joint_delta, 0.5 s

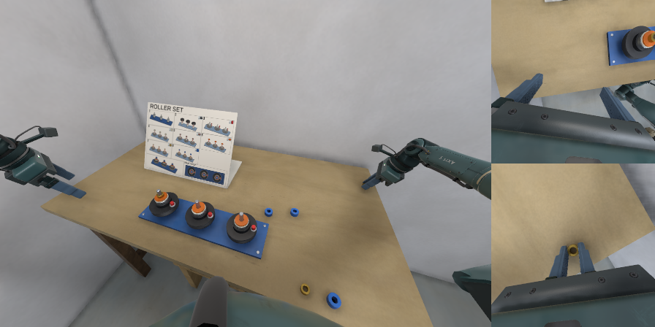R joints 71 67 -85 47 -68 68 -68, 504 -573 17, 25 24 -94, 68 -74 -1, 20. L joints 105 66 -110 74 -69 71 -43, 537 438 147, 23 -25 -94, -74 -68 0, 110. Torso joints 333. Base. Camera 115 -14 494, 78 -12 -61, -16 -99 0

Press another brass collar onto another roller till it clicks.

R618564467679456562577480 L504500501499500505501500 T496 B500500500
